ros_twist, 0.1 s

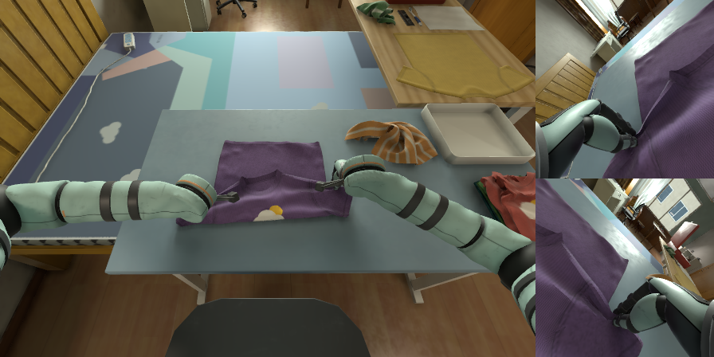R 480 -187 809, -1 0 -100, 99 -14 -1, 0, tips 11 31 105, 18 39 105, 3 41 105. L 428 172 806, -1 0 -100, -90 -43 1, 0, tips 13 -31 105, 18 -43 105, 4 -40 106. Base. Head 0 50. Camera 126 0 1371, 55 0 -83, 0 -100 0

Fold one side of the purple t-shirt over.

right_twist: {linear: {x: -0.022, y: 0.006, z: 0.079}, angular: {x: 0.01, y: 0.08, z: -0.02}}
right_gripper: {position: 0.000}
right_thumb: {thumb_x: 0.000, thumb_y: 0.000, thumb_z: 0.000}
right_index: {index_x: 0.000, index_y: 0.000, index_z: 0.000}
right_middle: {middle_x: 0.000, middle_y: 0.000, middle_z: 0.000}
left_twist: {linear: {x: -0.021, y: 0.000, z: 0.055}, angular: {x: -0.01, y: 0.04, z: -0.14}}
left_gripper: {position: 0.000}
left_thumb: {thumb_x: 0.000, thumb_y: 0.000, thumb_z: 0.000}
left_index: {index_x: 0.000, index_y: 0.000, index_z: 0.000}
left_middle: {middle_x: 0.000, middle_y: 0.000, middle_z: 0.000}
cmd_vel: {linear: {x: 0.000, y: 0.000}, angular: {z: 0.00}}
head: {pan: 0.00, tilt: 0.00}
